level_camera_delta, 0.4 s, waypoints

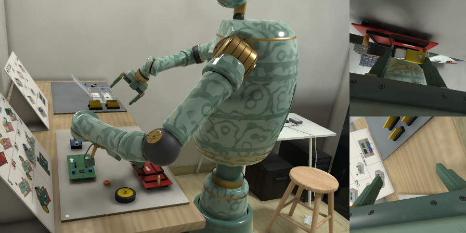R -214 428 1481, -67 72 18, 74 66 10, 110. L -82 490 954, 72 61 32, -40 0 91, 63. Base. Camera 1410, 3 33 94, 100 -9 0

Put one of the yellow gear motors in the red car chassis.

R500500500500501500500 L500504500500500500490 B500500500
